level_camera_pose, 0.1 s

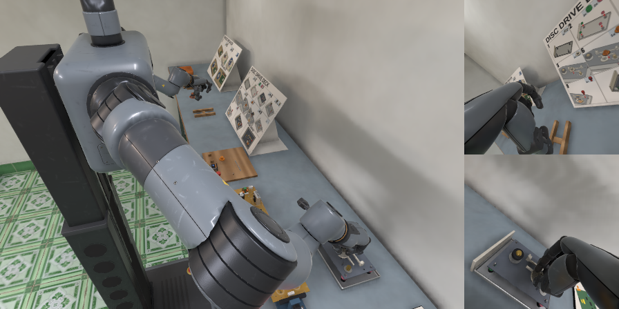R 307 641 428, 7 100 3, 95 -8 29, 4, tips 17 35 123, 24 56 125, 6 56 125, -14 43 56. L -146 564 1274, 11 94 33, -53 33 -78, 20, tips 17 -21 108, 26 -71 109, 6 -44 74, -13 -40 66. Base. Camera 714, 0 60 80, 100 0 0
R577660357507600503595492529004t500500500i500500500m500500500r500500500 L464641568511594533447533422020t500500500i500500500m500500500r500500500 B500500500

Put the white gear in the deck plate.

R577661357507600502596493528000t501510497i500496499m500495498 L463641568511594532447533422020
